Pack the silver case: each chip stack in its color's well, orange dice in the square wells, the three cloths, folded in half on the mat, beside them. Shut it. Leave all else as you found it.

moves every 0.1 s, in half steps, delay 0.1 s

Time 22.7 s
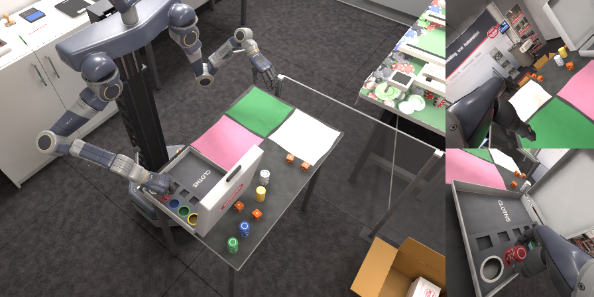C553 R431801422500600500600500498033t515523624i524569626m506572625r490543556l478542551e332749446 L539767540519594472447534578096t515512623i521394624m504394625r487393622l472396602e469785580

Rt500497500i500503500m500503500
Rt500496500i500504500m500504500
Rt500491500i499511500m500509500r500498504l500498504
Ri499509500m500506500r500499503l500499503
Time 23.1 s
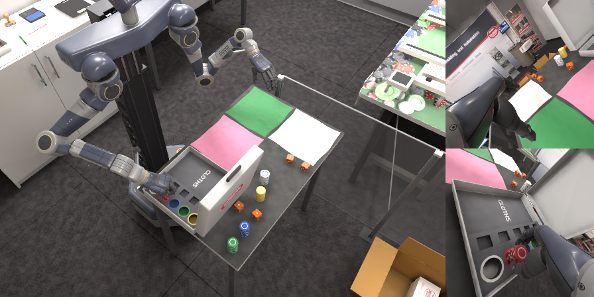C553 R431801422500600500600500498041t515520624i524574626m506577625r490543556l478542551e332750446 L539767540519594472447534578096t515512623i521394624m504394625r487393622l472396602e469785580

Rr500498507l501498506
Rr500500504l501500503
Rr500500504l500500503
Rr500500502l500500502
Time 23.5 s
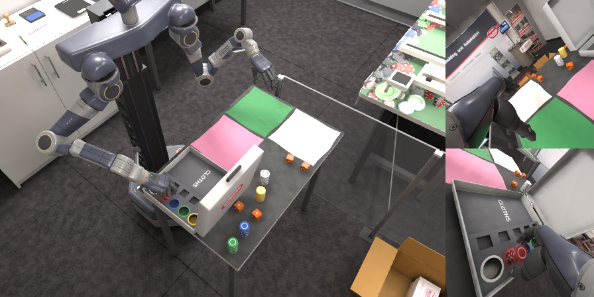C553 R431801422500600500600500498054t515513624i523582626m506582625r490541563l479540557e332750446 L539767540519594472447534578096t515512623i521394624m504394625r487393622l472396602e469785580

Rr500500502
hold
Rr500499501l501500501
R499496503r500499501
R499482503
R501462502r500500501
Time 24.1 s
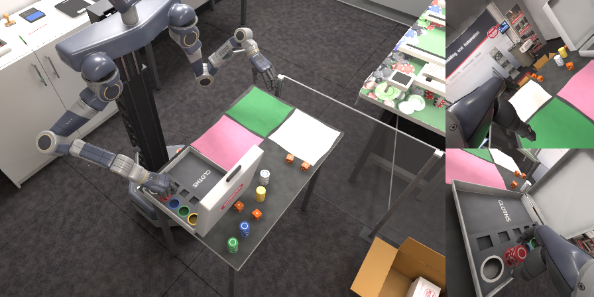C553 R431801422500600500600500498054t515513624i523582626m506582625r490540565l479540559e332749446 L539767540519594472447534578096t515512623i521394624m504394625r487393622l472396602e469785580

R508442507500502500500
R520434512500506500500t500499500e509472469
R541448524500512500500
R560468534500518500500
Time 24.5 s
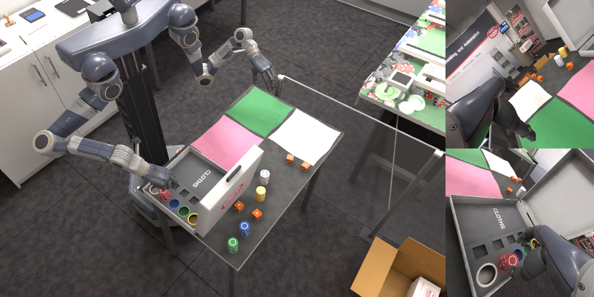C553 R434788424500600499600500495054t515512624i523582626m506582625r490540566l479540559e333745442 L539767540519594472447534578096t515512623i521394624m504394625r487393622l472396602e469785580

R570484540500522500500l500499500
R573492541500522500500i500501500m500501500
R573494541500522500500
R573496541500522500500t500499500
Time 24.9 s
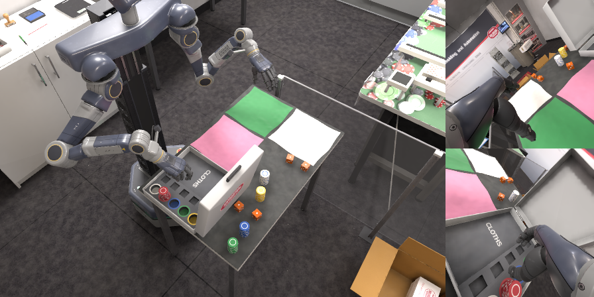C553 R450785433499600500598500479055t515512624i523582626m506582625r490540566l479539559e346748432 L539767540519594472447534578096t515512623i521394624m504394625r487393622l472396602e469785580

R573496541499522498500
R572496539499522498500m500501500e603516474
R570496540500522500500e608510478
R570496540500522500500t500499500i500501500e611508488
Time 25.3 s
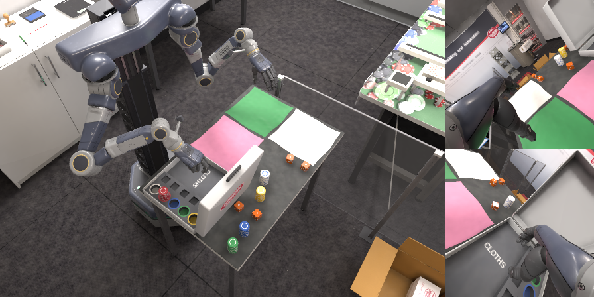C553 R467784442500600500593500463056t515511624i523582626m506583625r490540566l479539559e368753425 L539767540519594472447534578096t515512623i521394624m504394625r487393622l472396602e469785580

R573496541500522500500e614506498
R573496541499522498500e611500506
R571498542499522498500e606496513
R570498540500522500500t500499500i500501500m500501500e605492520
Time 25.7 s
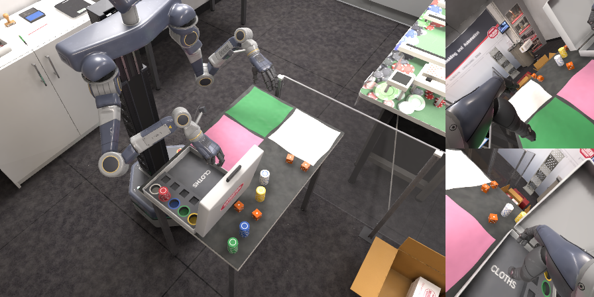C553 R483784451500600500585500447058t515511624i523583626m506583625r490540566l479539559e393754424 L539767540519594472447534578096t515512623i521394624m504394625r487393622l472396602e469785580

R571496538500520500500e601488527
R574496534499520498500e595486532
R576498526499518498500e585482535
R578498512499516498500e575478536
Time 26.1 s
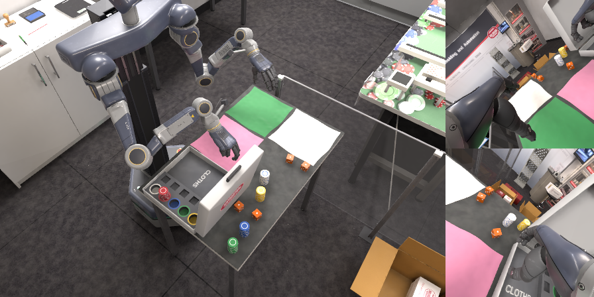C553 R500784459500600500575500434059t515510624i524584626m507584625r490540566l479539559e416751430 L539767541519594472447534578096t515512623i521394624m504394625r487393622l472396602e469785580

R576502495499512498500e560476530
R574504478499508498500
R571506463
R567508455
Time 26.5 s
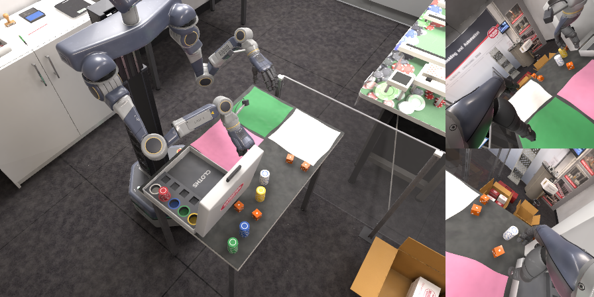C553 R518784457499600500569500428059t515510624i524584626m507584625r490540566l479539559e430746437 L539767541519594472447534578096t515512623i521394624m504394625r487393622l472396602e469785580

R564508449
R562510450
R554514456499500498500
R543518465e527482522
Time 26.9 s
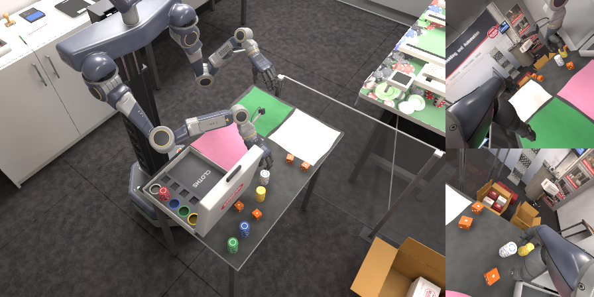C553 R533787447499600500569501428059t515510624i524584626m507584625r490540566l479539559e438742442 L539767541519594472447534578096t515512623i521394624m504394625r487393622l472396602e469785580

R523520479e514490513
R506522490
R497516495
hold
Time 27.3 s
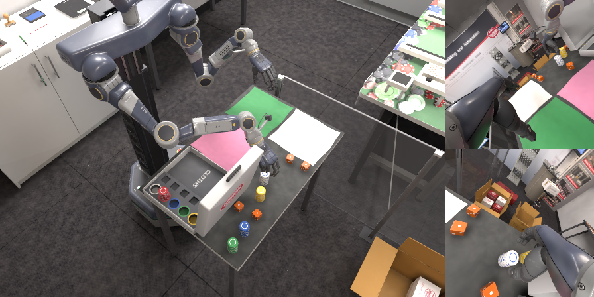C553 R538792443499600500569500428059t515510624i524584626m507584625r490540566l479539559e441740446 L539767541519594472447534578096t515512623i521394624m504394625r487393622l472396602e469785580

hold
hold
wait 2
R495498498
hold
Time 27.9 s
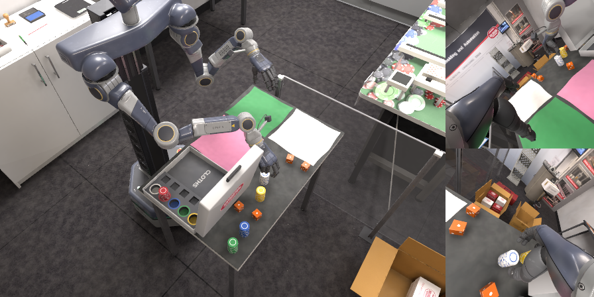C553 R538792443500600500569500428059t515510624i524584626m507584625r490540566l479539559e441740446 L539767541519594472447534578096t515512623i521394624m504394625r487393622l472396602e469785580

hold
hold
R496514500t500504500m500499500
R496530500t500508500i500497500m500497500r500500498l500501499
